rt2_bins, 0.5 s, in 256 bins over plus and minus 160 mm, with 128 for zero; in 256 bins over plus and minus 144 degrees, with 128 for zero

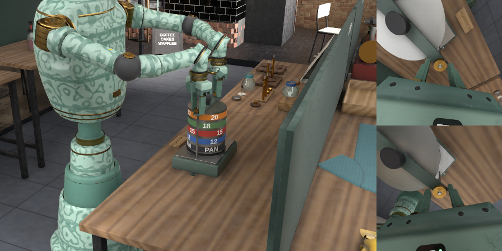R 504 0 268, 0 1 -100, 81 -58 -1, 42. L 506 209 273, 0 1 -100, -60 80 1, 42. Base. Camera 1080 -1500 888, -35 85 -39, 92 39 2

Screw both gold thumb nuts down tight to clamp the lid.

0 128 128 128 128 128 129 255 128 128 128 128 128 128 255 128 128 128
